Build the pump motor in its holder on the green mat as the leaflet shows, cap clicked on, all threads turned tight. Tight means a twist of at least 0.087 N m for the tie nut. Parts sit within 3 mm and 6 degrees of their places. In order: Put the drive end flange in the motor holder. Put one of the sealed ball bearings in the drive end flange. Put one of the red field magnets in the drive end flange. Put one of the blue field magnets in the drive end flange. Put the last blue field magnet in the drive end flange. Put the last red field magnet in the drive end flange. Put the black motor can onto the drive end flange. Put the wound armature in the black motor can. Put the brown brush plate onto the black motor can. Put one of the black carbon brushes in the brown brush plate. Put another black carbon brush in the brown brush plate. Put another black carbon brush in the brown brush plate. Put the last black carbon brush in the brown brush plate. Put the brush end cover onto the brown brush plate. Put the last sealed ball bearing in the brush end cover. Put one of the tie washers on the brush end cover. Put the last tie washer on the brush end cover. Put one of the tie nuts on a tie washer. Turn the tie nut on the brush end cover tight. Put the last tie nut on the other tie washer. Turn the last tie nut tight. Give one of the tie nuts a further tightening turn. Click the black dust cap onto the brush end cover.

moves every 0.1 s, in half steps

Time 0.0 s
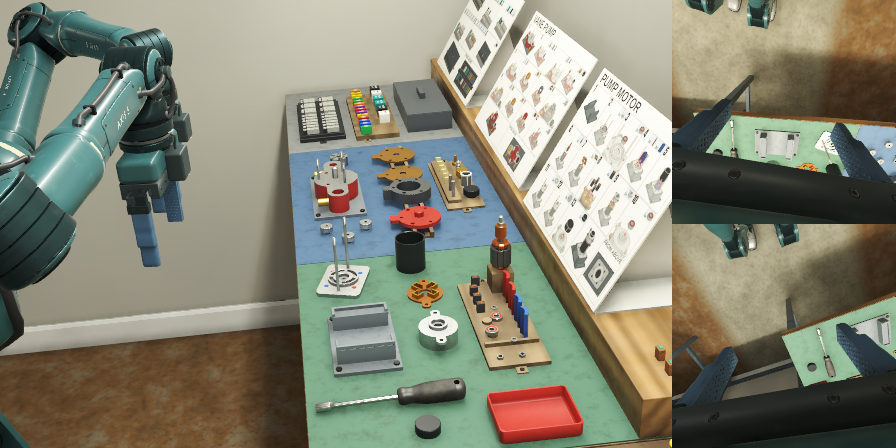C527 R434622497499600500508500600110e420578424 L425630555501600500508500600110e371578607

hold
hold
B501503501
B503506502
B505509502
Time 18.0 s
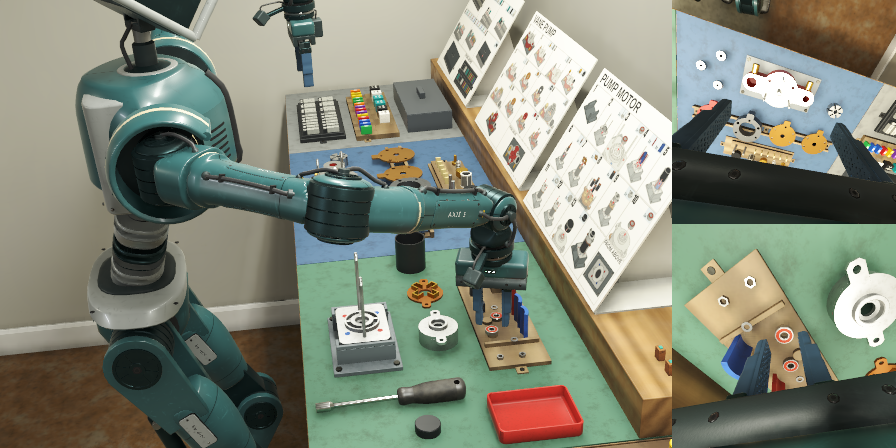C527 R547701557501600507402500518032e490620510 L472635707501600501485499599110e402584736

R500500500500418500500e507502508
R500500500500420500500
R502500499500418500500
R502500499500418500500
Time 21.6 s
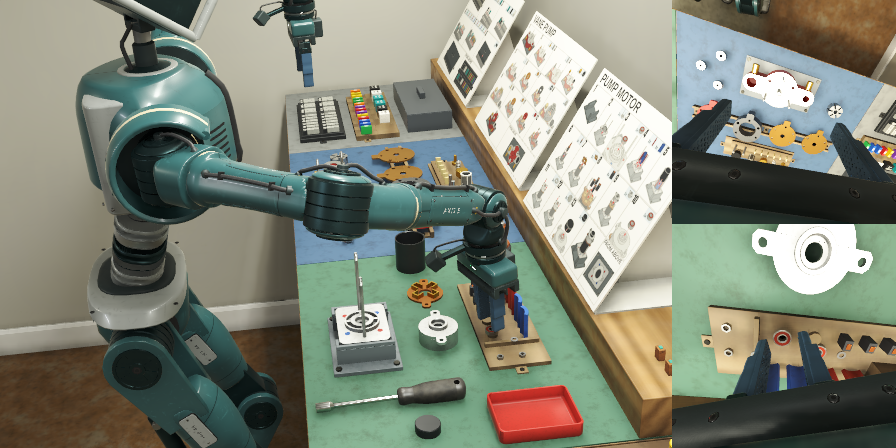C527 R546702557506600502466500594032e489619510 L472635707501600501485499599110e402584735

R497500499500578500500
R498498501500568500500
R498500501500556500500
R500500500500540500500
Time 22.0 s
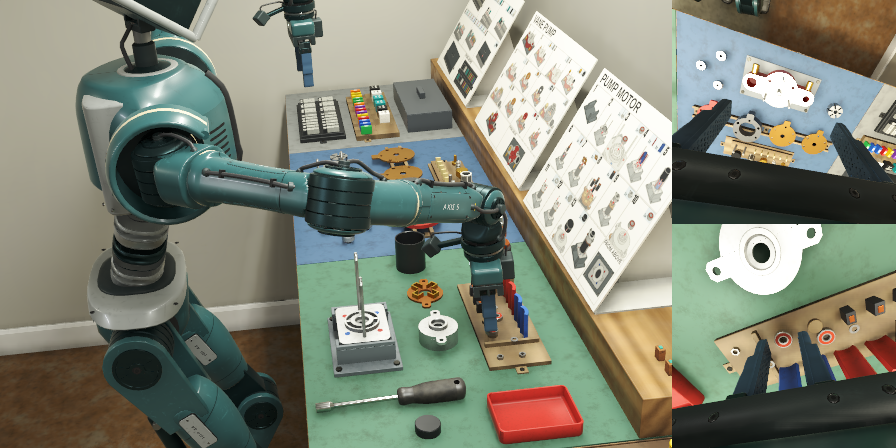C527 R546701557507600499511501599032e490618511 L472635707501600501485499599110e402584735

R499500498500524500500
R499500498500512500500
hold
hold
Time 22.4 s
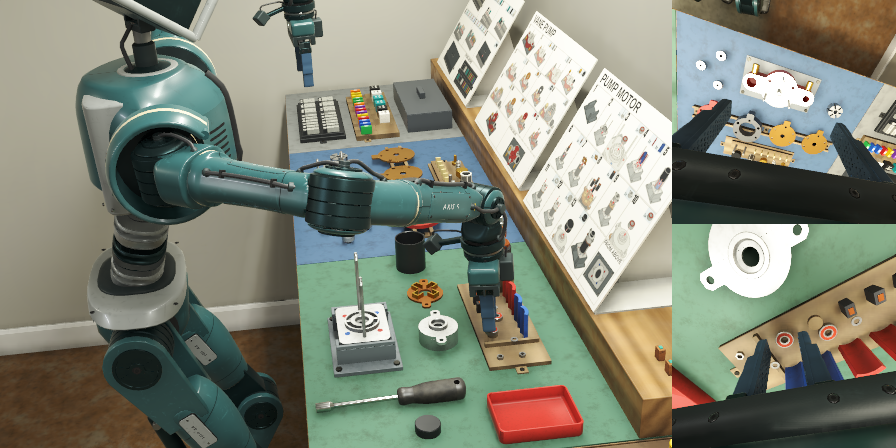C527 R546701556506600498519501598032e490618511 L472635707501600501485499599110e402584735

R501500502500492500500e501494502
R501500502500482500500e501492502
R503500501500468500500
R502500499500452500500
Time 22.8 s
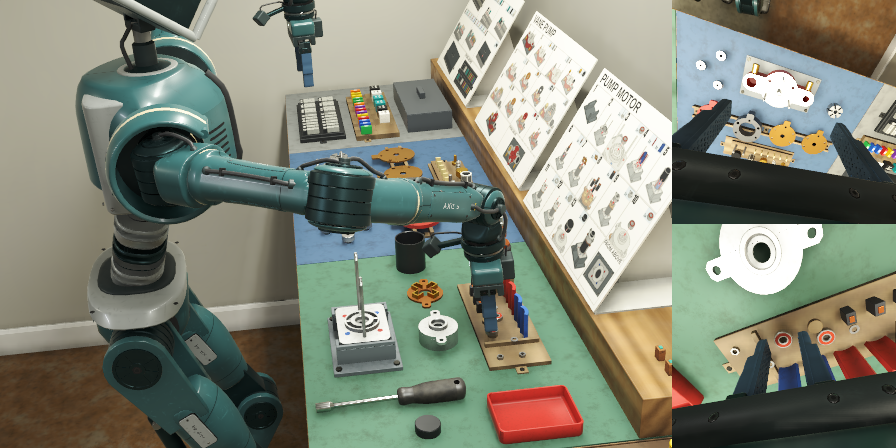C527 R546702557506600499502501600032e490617511 L472635707501600501485499599110e402584736

R502500499500436500500
R502500499502424499500
R502500499500420500500
R502500499500418500500e500502500
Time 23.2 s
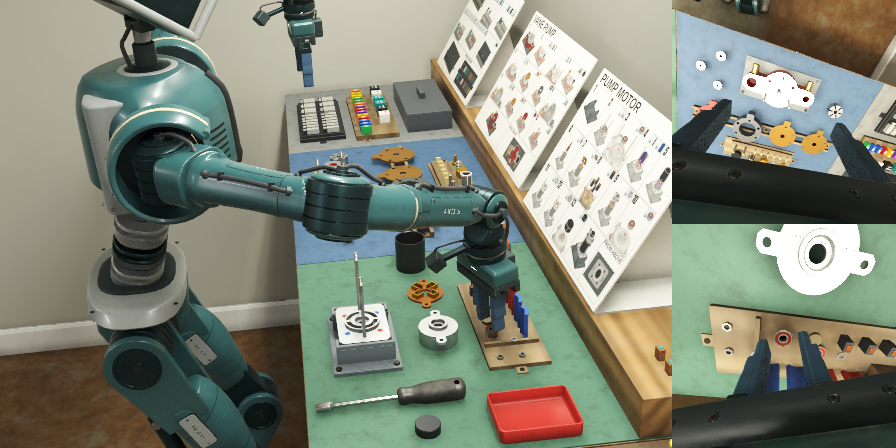C527 R546701556506600503450500587032e489619510 L472635707501600501485499599110e402584736

R503500501500416500500
R503500501499416498500
R500500500500418500500
R502500499500418500500e503504503
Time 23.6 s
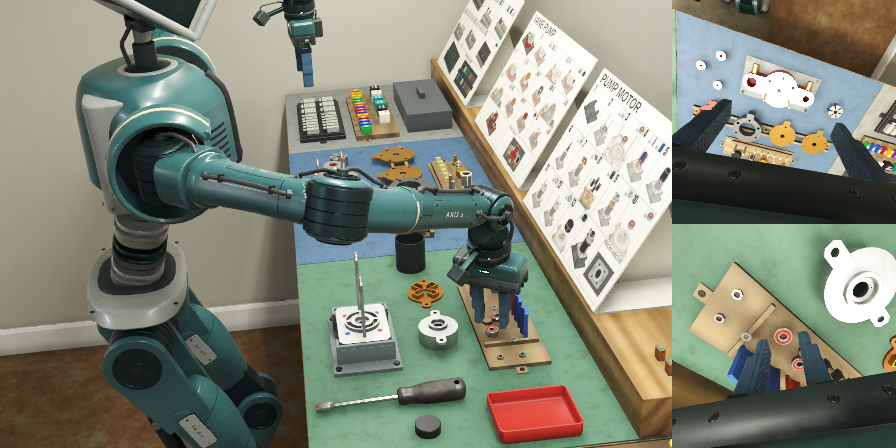C527 R547701557503600507410499544032e489620510 L472635707501600501485499599110e402584736

R502500499500418500500
R502500499500416500500
R499500498500416500500e507504508
R501500497500416500500
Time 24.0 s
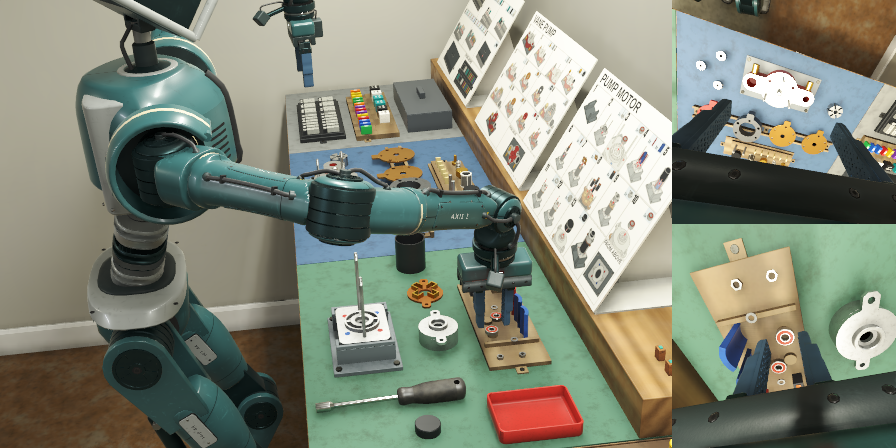C527 R547702556498600507401499485032e490621511 L472635707501600501485499599110e402584736

R501500497500418500500
R502500499500420500500
R500502500499430498500e508500510
R502500499499442498500
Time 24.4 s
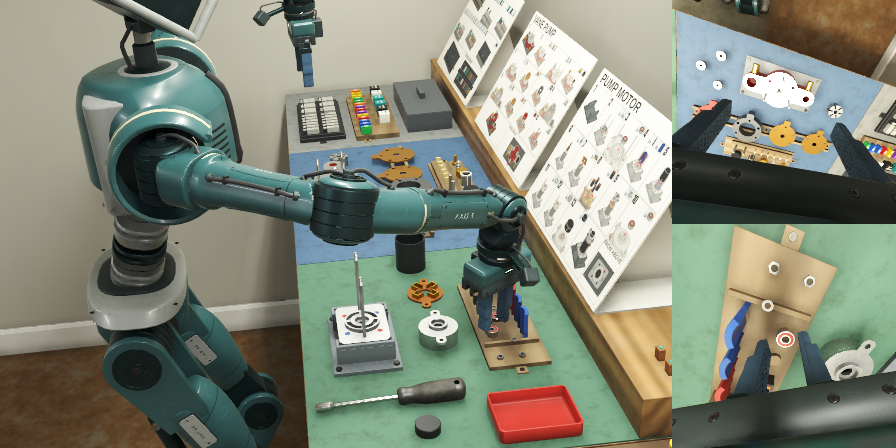C527 R547702556495600506423500436032e491622513 L472635707501600501485499599110e402584735

R499498498500458500500
R499500498500474500500
R500502500500488500500
hold
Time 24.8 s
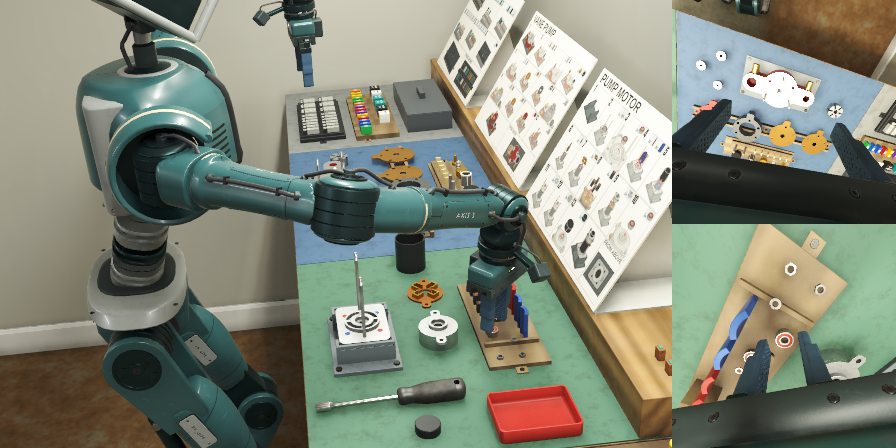C527 R547702556494600505435499424032e491622513 L472635707501600501485499599110e402584735

hold
hold
R500500500500508500500
R500500500500518500500
R500500500500534500500
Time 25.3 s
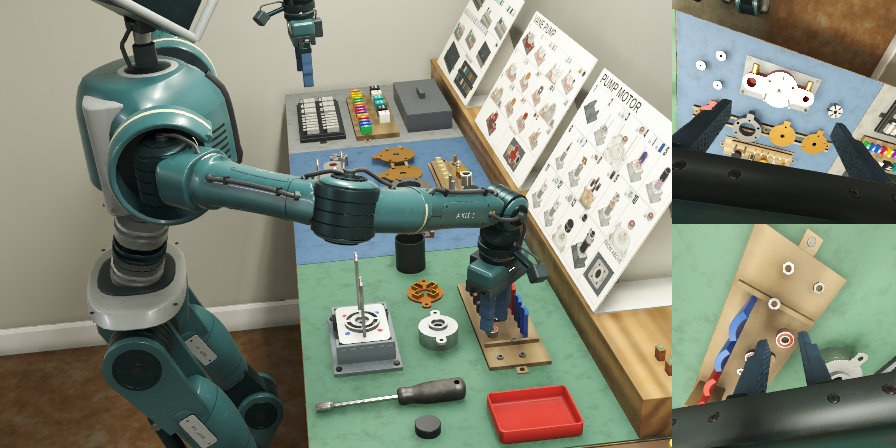C527 R547702556494600505430499428032e491622513 L472635707501600501485499599110e402584735

R500500500500548500500
R498500501500564500500e498492494
R499500503500574500500
R499498503500580500500
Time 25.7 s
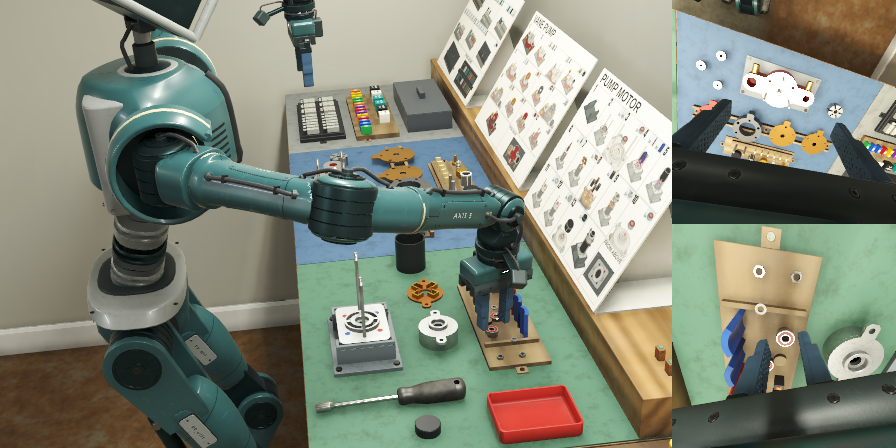C527 R547702556497600507407499464032e491621512 L472635707501600501485499599110e402584735

R498500501500582500500
R498500501500584500500
R498500501500584500500e497492492
R500498500500584500500
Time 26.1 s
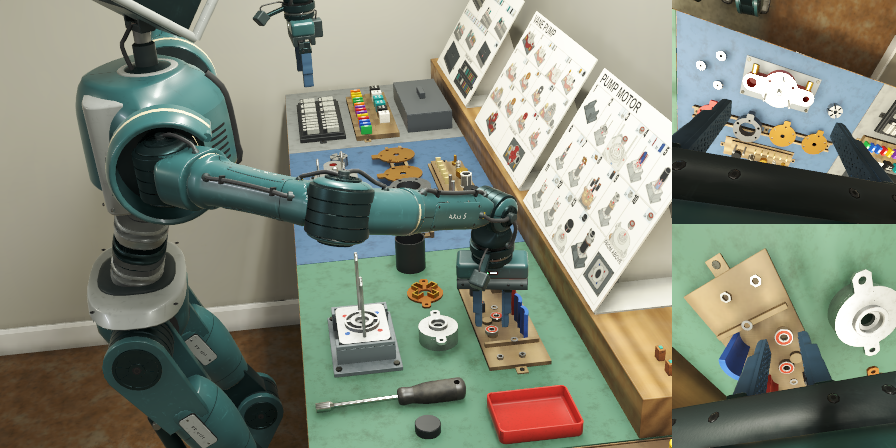C527 R547702556501600507403500523032e489620510 L472635707501600501485499599110e402584735

R501498502500582500500
R498502501500582500500e497492499
R498502501500584500500
R498500501500584500500
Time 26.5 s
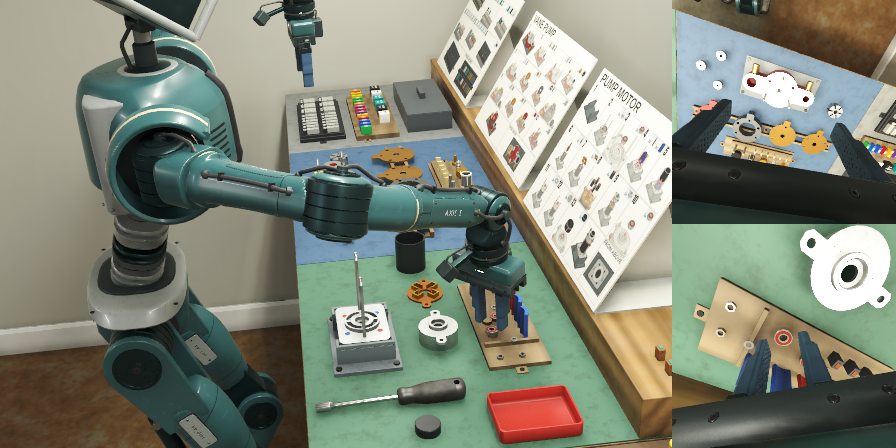C527 R547702557505600504433500574032e489619510 L472635707501600501485499599110e402584735

R498500501500582500500e501494502
R497500499500582500500
R497500499503580501500e505490507
R497500499501572502500
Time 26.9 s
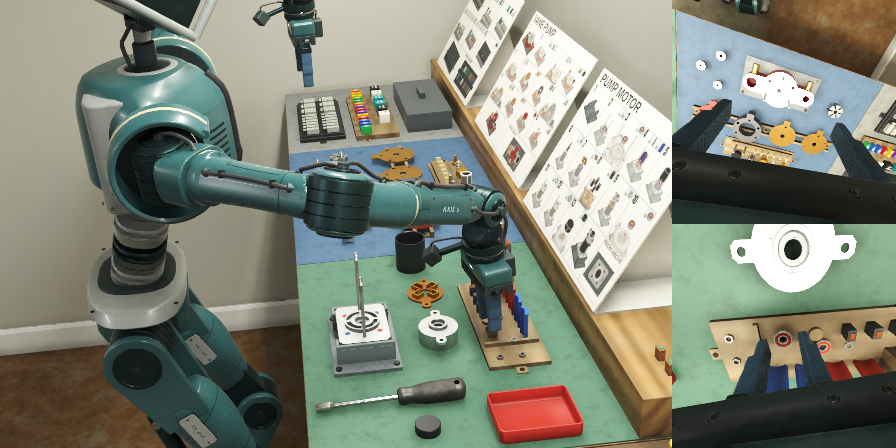C527 R546702556506600501485500599032e490617511 L472635707501600501485499599110e402584736

R498498501500558500500
R498498501500540500500
R498500501500526500500
hold
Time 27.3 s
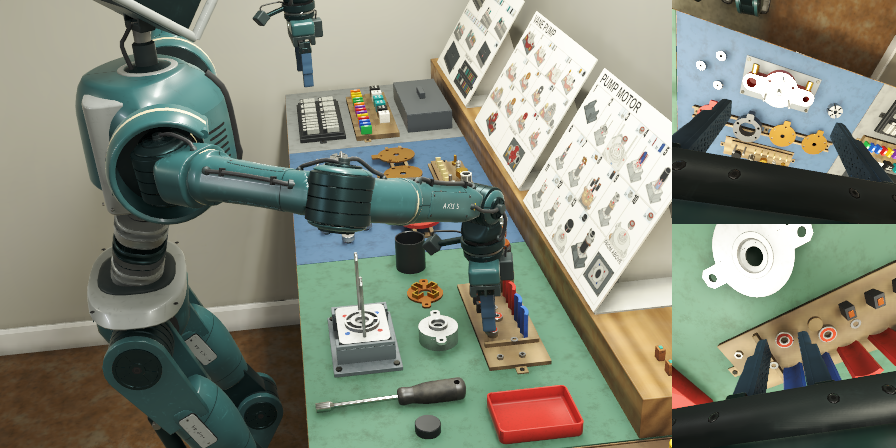C527 R546701556506600498518500598032e490617511 L472635707501600501485499599110e402584736

hold
R500500500500500500500
hold
R500500500500498500500
R502500499500492500500
R502500499500482500500
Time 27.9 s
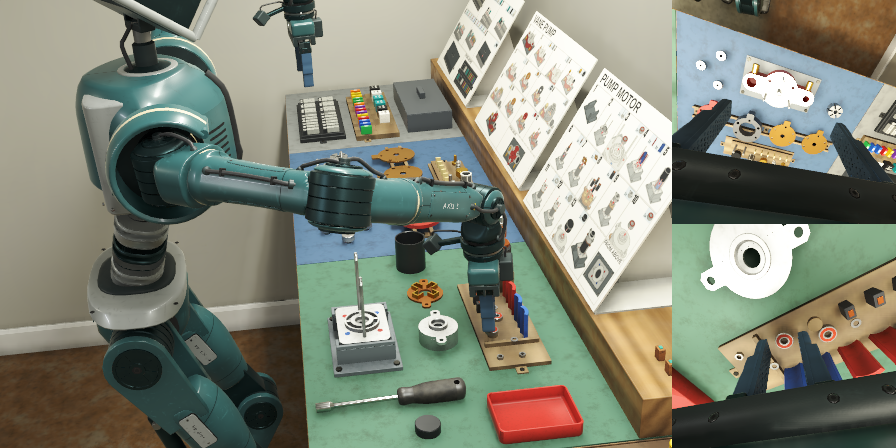C527 R546702557506600498517501599032e490617511 L472635707501600501485499599110e402584736

R502500499500466500500
R502500499500448500500
R502500499502430499500
R501500497502420499500e495502493
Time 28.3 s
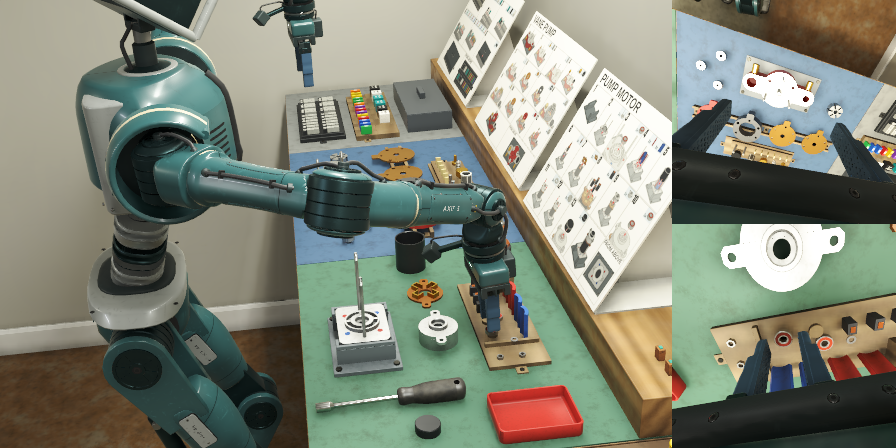C527 R546701556506600501482500598032e489618510 L472635707501600501485499599110e402584736

R501500497500414500500
R502500499500414500500
R502500499500414500500
R501500497500414500500e501504502
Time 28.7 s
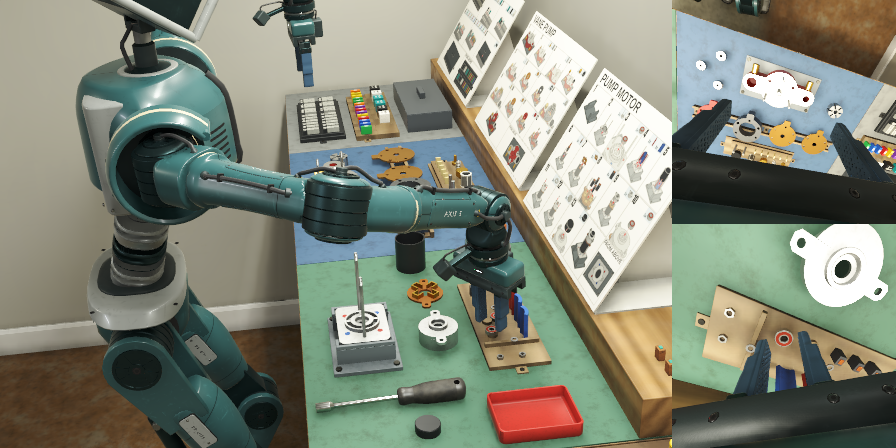C527 R546702556504600505428499570032e489619509 L472635707501600501485500599110e402584735

R501500497499412498500
R501500497499414498500
R501500497500424500500e506502504
R500500500500436500500
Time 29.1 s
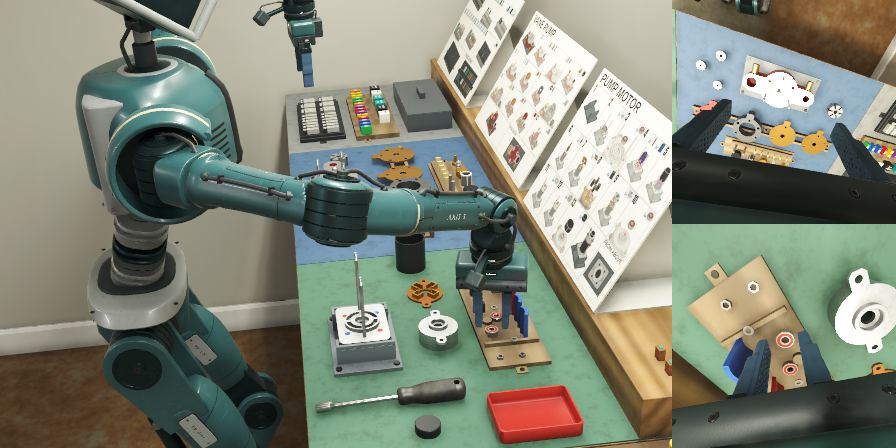C527 R547702555500600507401499517032e489620510 L472635707501600501485499599110e402584736

R502500499500454500500
R499502498500472500500
R500500500500488500500
hold
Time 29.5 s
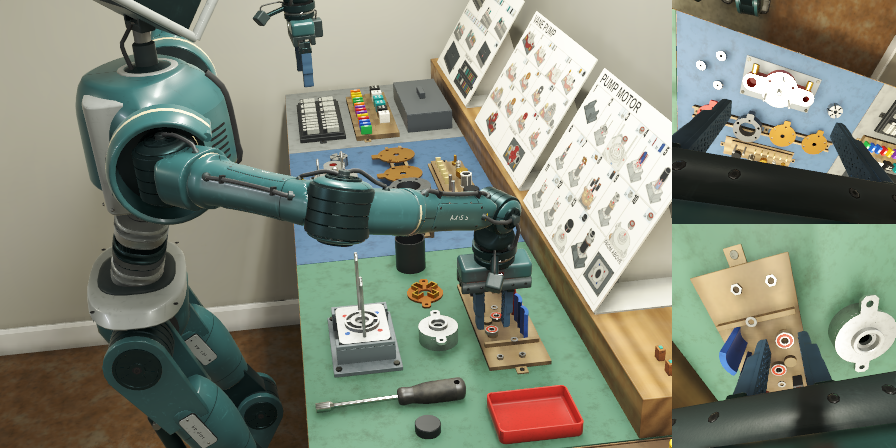C527 R547702555499600507400499493032e490621510 L472635707501600501485499599110e402584735

hold
R500506500
R500512500
R500518500
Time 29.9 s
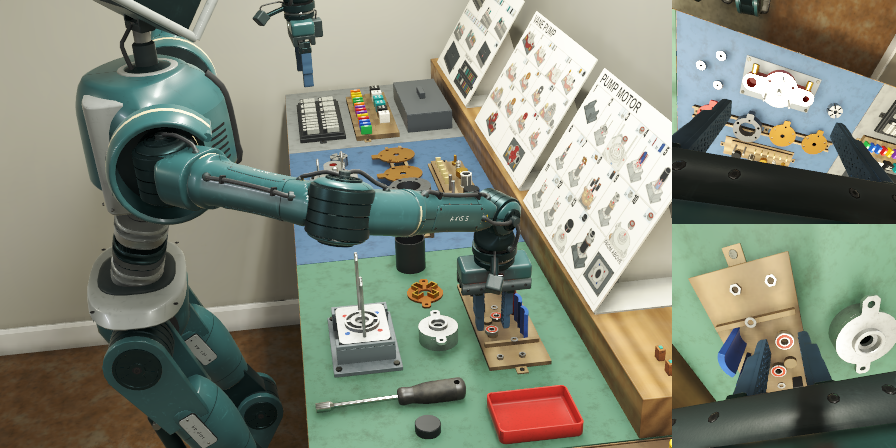C527 R547703555499600507400499493032e490621511 L472635707501600501485499599110e402584735

R500516500
R500510500
hold
hold
R500500500500500500495
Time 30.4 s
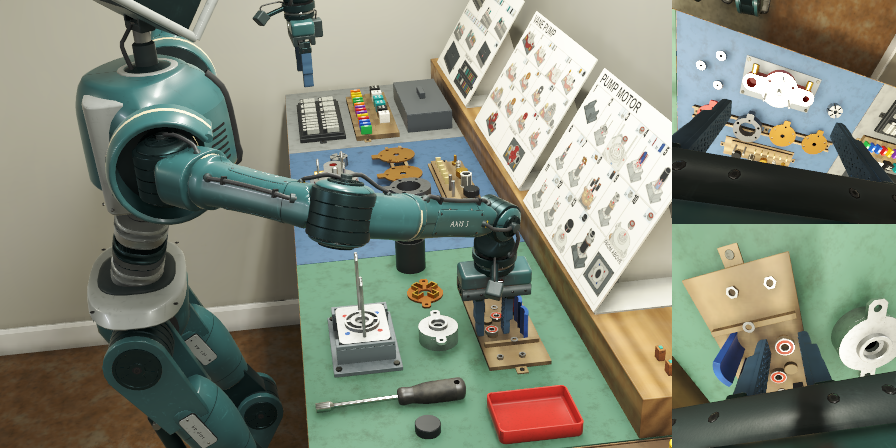C527 R547705555499600507400499493032e490622511 L472635707501600501485499599110e402584735

hold
hold
R500500500500500500495
hold
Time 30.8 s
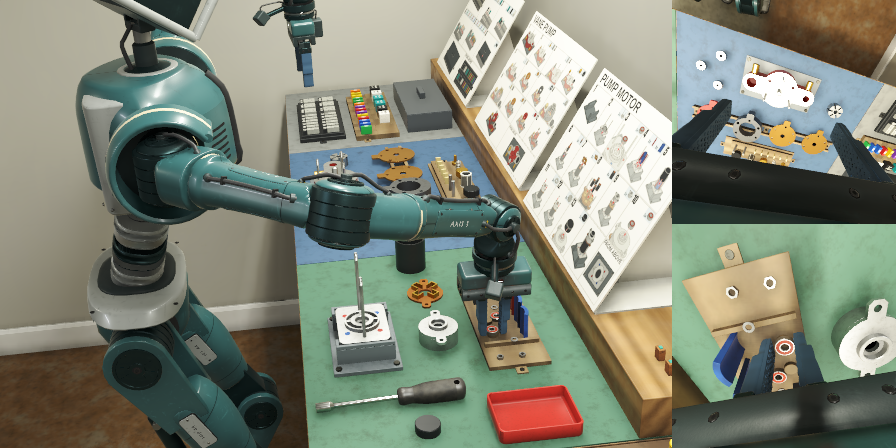C527 R547705555499600507400499493022e490622511 L472635707501600501485499599110e402584735

R500500500500500500495
hold
R500500500500500500495
R500498500
R500492500
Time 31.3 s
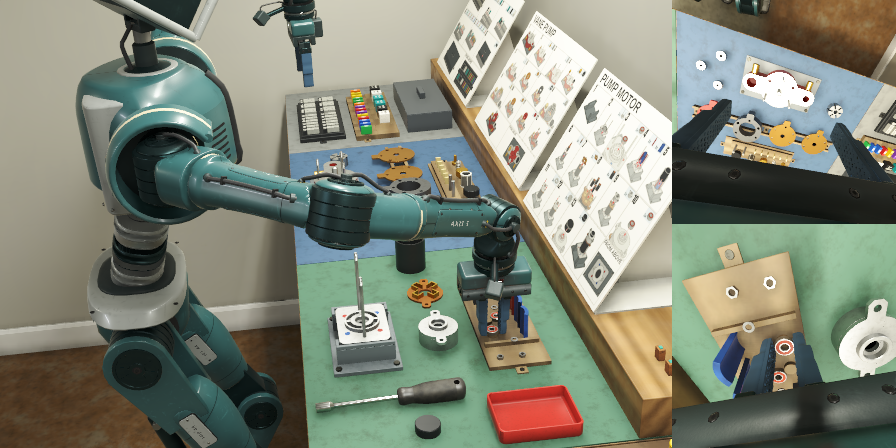C527 R547705555499600507400499493021e490622511 L472635707501600501485499599110e402584735

R498482501
R492470501
R481462500
R462462501
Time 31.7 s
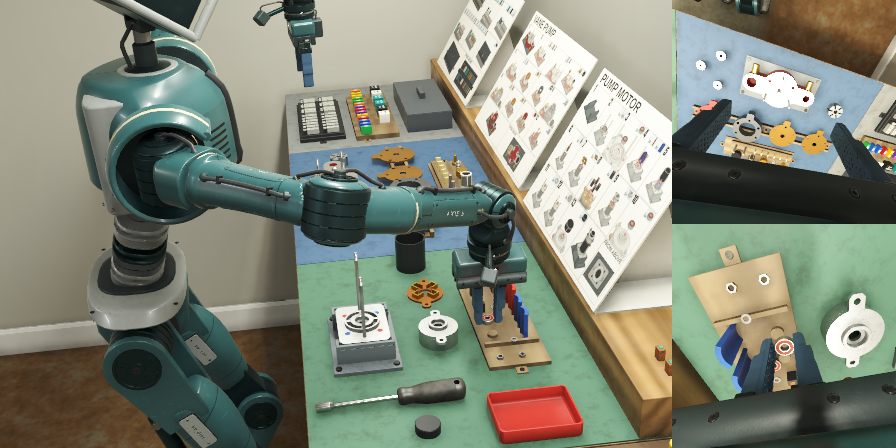C527 R544698556499600507400499493021e488620509 L472635707501600501485499599110e402584735

R441466502e473472465
R420470503
R408468504
R403466503
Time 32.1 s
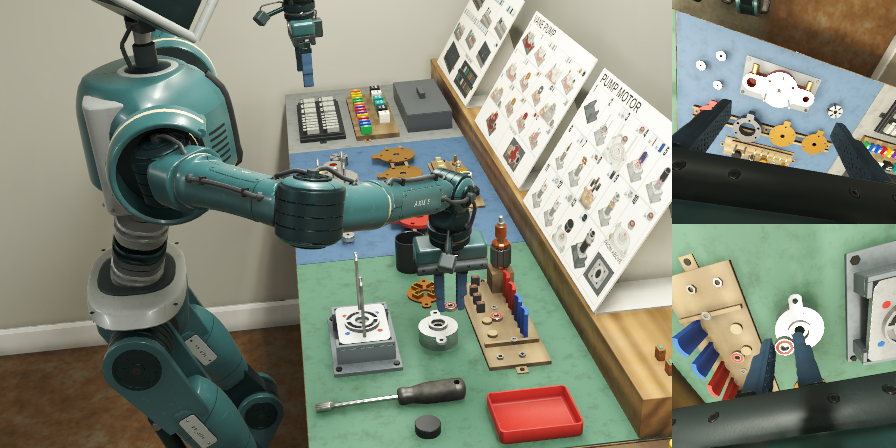C527 R527691556499600507400500493021e481615500 L472635707501600501485500599110e402584735

R403466503
R401472504
R401476504
R406486504e460496472
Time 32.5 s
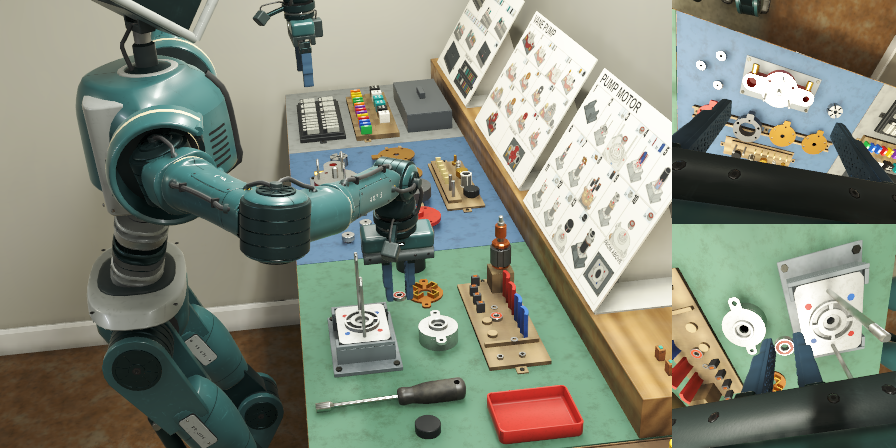C527 R507685557499600508400500494021e470614491 L472635707501600501485500599110e402584735

R416496503
R433508503
R452518503
R473520501
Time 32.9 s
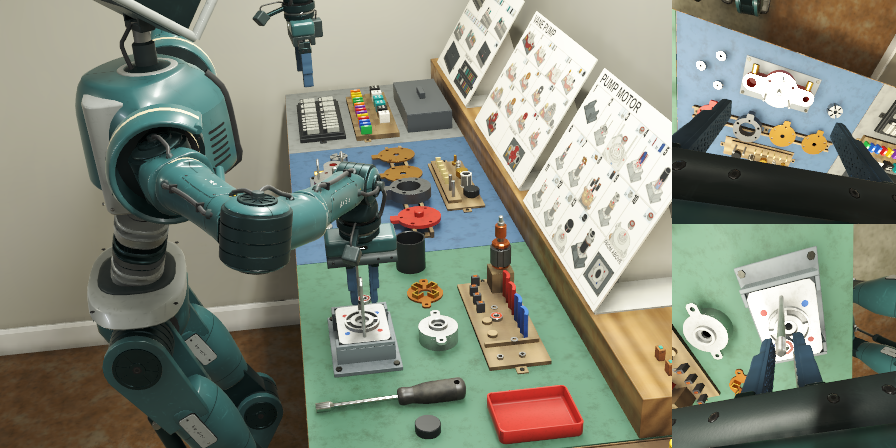C527 R494687558499600507400499493021e464615487 L472635707501600501485499599110e402584736

R489520500
R498512501
hold
R500500500
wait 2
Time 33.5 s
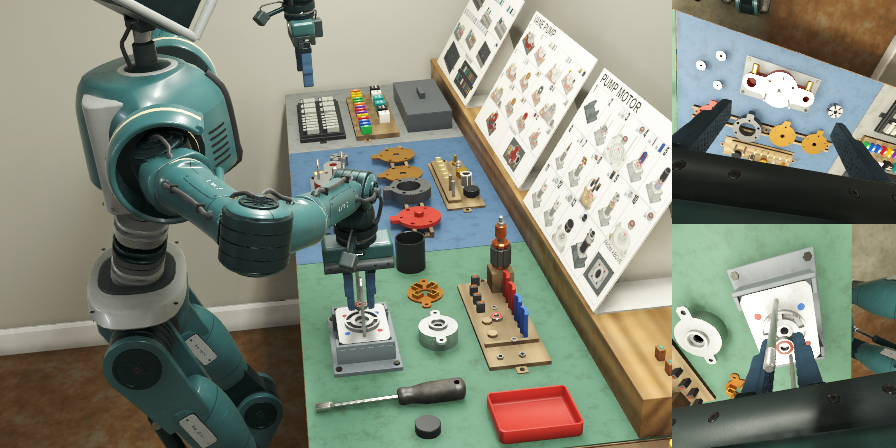C527 R493689558499600508400499493021e464616487 L472635707501600501485499599110e402584736

R500506500
R500510500
R500516500
R500520500
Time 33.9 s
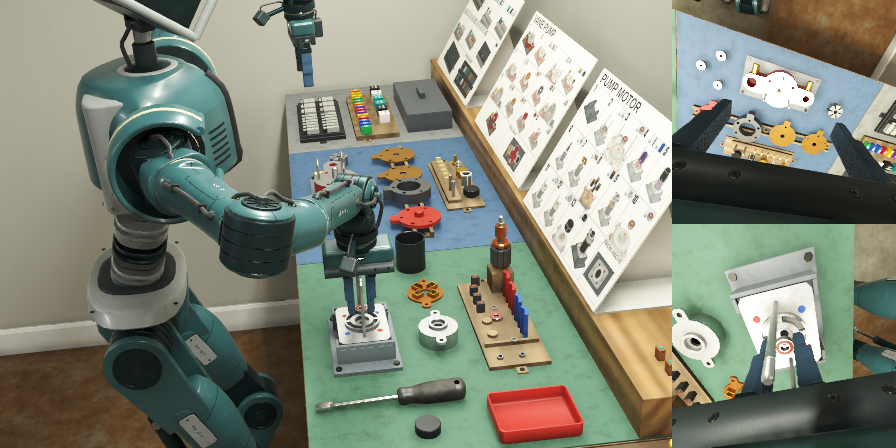C527 R493692558498600508400499493021e465617487 L472635707501600501485499599110e402584736

R500522500
R500520500
R500516500
R500512500
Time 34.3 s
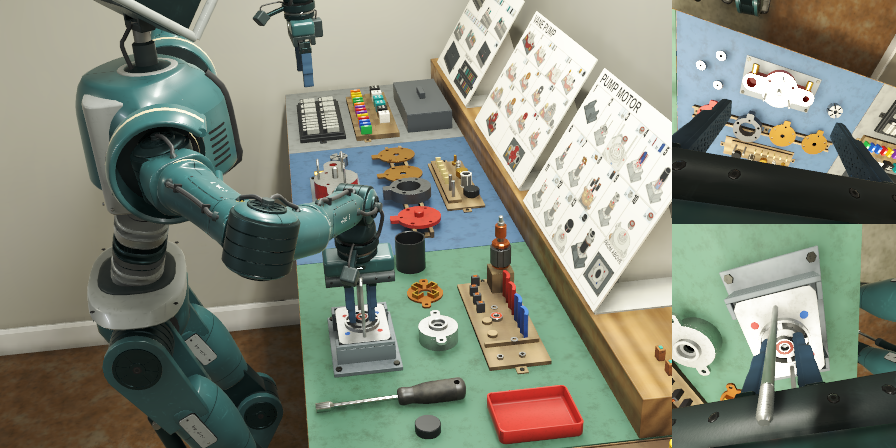C527 R493696558499600508400499493021e466618487 L472635707501600501485499599110e402584736

hold
R500502500
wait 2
R500502500500500500510
R500502500500500500507
